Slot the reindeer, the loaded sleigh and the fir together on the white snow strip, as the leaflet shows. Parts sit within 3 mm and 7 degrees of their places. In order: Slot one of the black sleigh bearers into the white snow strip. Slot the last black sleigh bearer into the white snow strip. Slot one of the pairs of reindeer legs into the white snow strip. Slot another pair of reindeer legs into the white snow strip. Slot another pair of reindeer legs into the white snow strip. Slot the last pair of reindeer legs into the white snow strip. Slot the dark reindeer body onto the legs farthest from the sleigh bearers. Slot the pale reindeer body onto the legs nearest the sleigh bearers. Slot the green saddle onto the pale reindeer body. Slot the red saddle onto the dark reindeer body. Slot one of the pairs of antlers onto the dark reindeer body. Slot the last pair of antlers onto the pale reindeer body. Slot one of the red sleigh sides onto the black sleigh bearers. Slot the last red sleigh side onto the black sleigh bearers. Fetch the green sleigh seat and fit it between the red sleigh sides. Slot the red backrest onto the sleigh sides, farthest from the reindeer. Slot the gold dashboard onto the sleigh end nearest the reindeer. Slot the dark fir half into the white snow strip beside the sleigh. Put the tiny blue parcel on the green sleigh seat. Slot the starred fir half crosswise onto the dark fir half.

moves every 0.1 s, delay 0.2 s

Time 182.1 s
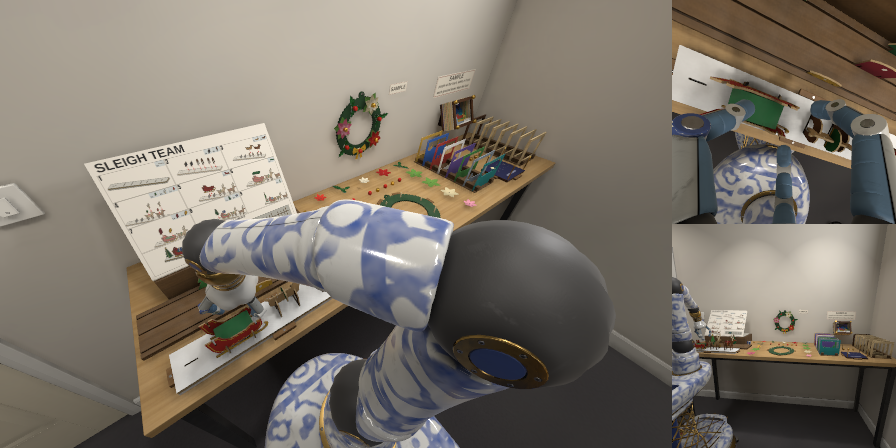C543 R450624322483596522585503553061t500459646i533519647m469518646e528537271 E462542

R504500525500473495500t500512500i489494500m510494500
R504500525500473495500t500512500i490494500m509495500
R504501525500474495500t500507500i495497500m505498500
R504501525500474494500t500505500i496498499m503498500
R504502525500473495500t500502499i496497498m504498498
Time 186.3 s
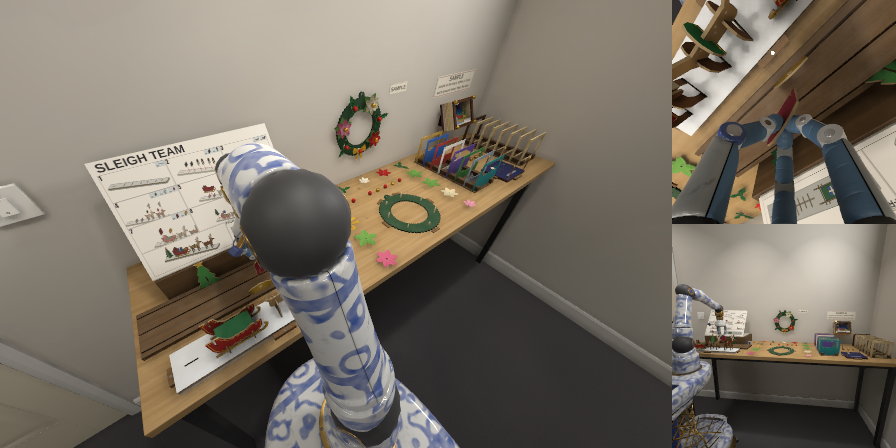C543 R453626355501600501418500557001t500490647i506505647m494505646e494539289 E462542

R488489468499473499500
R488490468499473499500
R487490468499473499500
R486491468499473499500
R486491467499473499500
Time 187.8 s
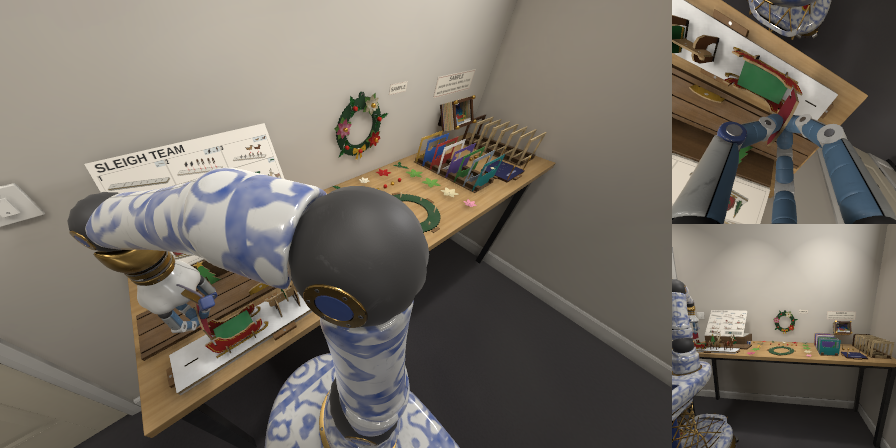C543 R434616308504600502419504442001t500490647i506505647m494505646e506536278 E462542

hold
hold
R501502500498500500500
R501504500497499499500
R501506501
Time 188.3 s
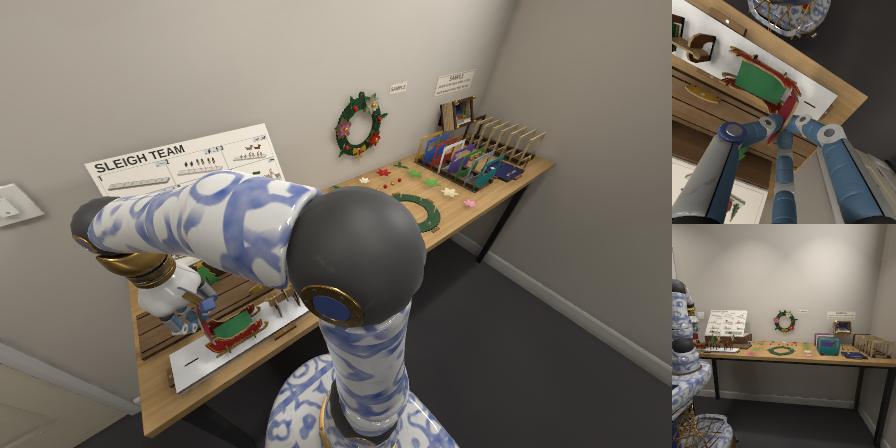C543 R434618308504600501419504442001t500490647i506505647m494505646e506536278 E462542

R500507501499500500500
R500510500
R500513500
R500512500
R500509500
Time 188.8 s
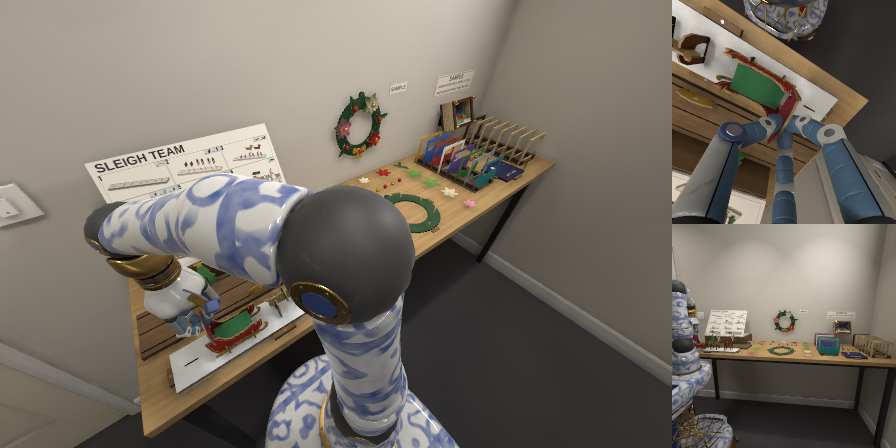C543 R434622308504600498419502441001t500490647i506505647m494505646e504536278 E462542

R500506500
R500505500
R500503500
hold
hold
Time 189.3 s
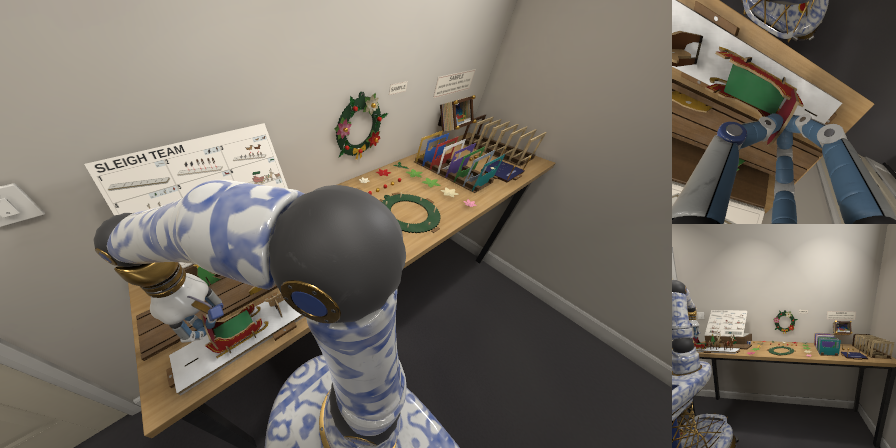C543 R434626308504600498419503441001t500490647i506505647m494505646e502536279 E462542

hold
R500502500
R500505500
R500507500
R500507500
R501505500
R501504500
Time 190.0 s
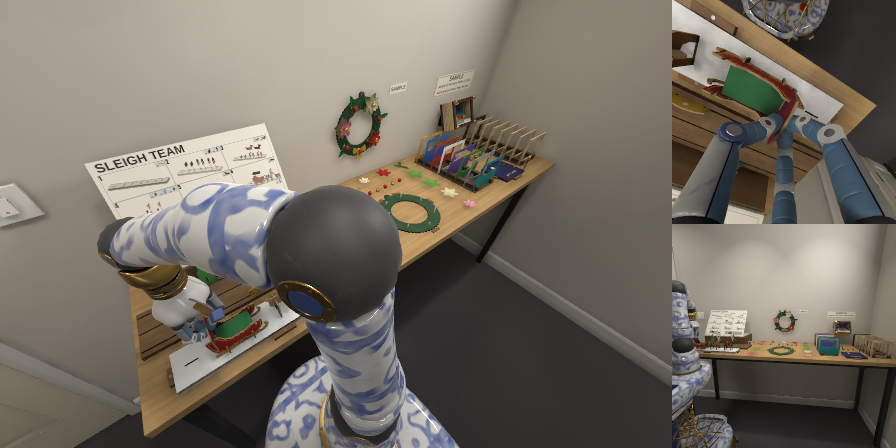C543 R434628308504600498419503441001t500490647i506505647m494505646e502536279 E462542

hold
hold
hold
R500500501t500505498i494496497m505497497
R500501501t500501500i499500500m501500500
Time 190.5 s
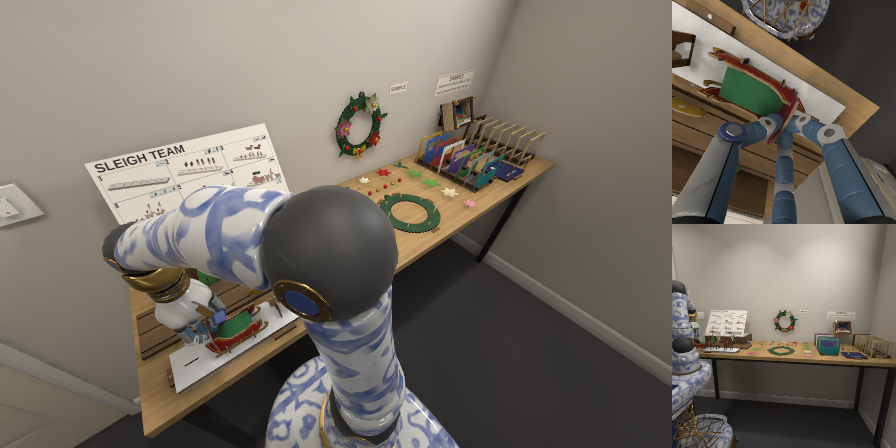C543 R435630308504600498419503441001t500490647i506505647m494505646e501536279 E462542

Rt500499500i501500500m499500500
R500500500t500498500i501500500m499500500
Rt500498499i502501499m498501499
R500499500t500497499i503501499m497501499
Rt500495499i507503499m495502500
